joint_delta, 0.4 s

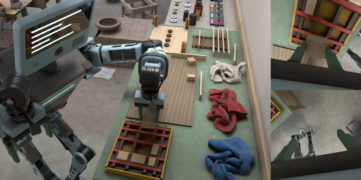R joints 22 137 43 106 139 -94 42, 414 -277 273, 0 0 -100, 0 -100 0, 110. L joints 136 33 -81 95 100 -103 2, 538 154 122, 0 0 -100, -88 -48 0, 52. Torso joints 260. Base. Camera 999 -546 930, -47 63 -62, 80 60 -1

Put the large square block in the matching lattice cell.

L484355488370469524454490 B500500500
